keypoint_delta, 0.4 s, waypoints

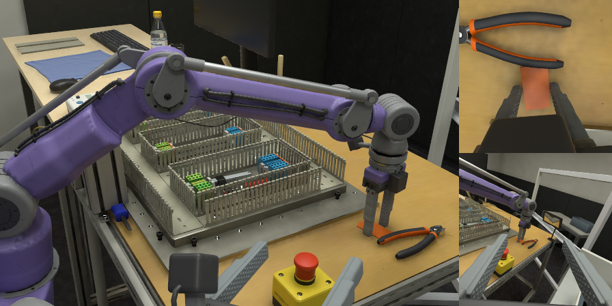R 68 296 361, 49 7 87, 86 -17 -47, 80. L 300 591 841, 0 100 0, -78 0 -62, 42. Camera 593, 0 45 89, 100 0 0

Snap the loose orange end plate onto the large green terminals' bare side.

L499500500507500504495500495
